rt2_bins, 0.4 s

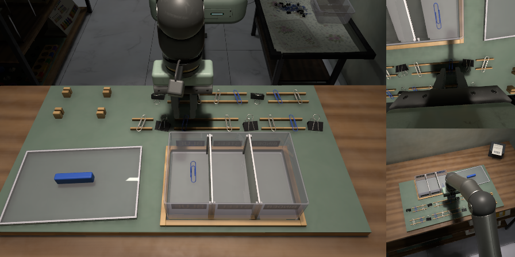R 598 20 67, 1 0 -100, 0 -100 0, 23. Camera 1021 41 519, -64 0 -77, 0 100 0

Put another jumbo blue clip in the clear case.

0 127 128 124 128 128 128 201
